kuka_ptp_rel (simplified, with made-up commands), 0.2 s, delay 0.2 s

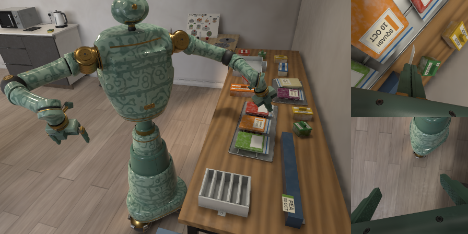R joints 51 83 -53 115 144 -124 100, 295 -397 1094, -31 14 -94, 42 91 0, 110. L joints 29 65 -31 92 73 -106 34, 439 568 1006, 13 45 -88, 23 85 47, 0. Torso joints 448. Base. Camera 1195 -333 1702, -76 35 -55, 45 89 -6

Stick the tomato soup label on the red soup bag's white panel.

R: PTP_REL {A1 -0.06, A2 0.17, A3 0.02, A4 0.19, A5 -0.05, A6 0.18, A7 -0.08}
L: PTP_REL {A1 -3.61, A2 4.00, A3 1.32, A4 1.63, A5 1.24, A6 5.05, A7 -4.16}
L: GRIP(0.0)
